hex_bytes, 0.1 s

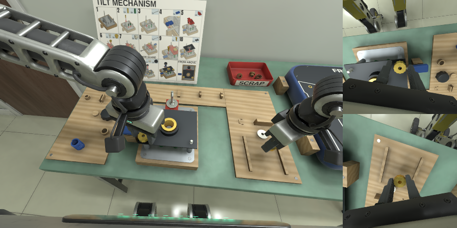R 288 406 175, 0 100 0, -91 0 -42, 29. L -74 359 181, 0 100 0, -91 0 42, 40. Base. Head 2 55. Camera 464, 0 82 57, 100 0 0

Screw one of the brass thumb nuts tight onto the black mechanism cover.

800800800800800800FFD8008008007FA800555A2A800800800800800
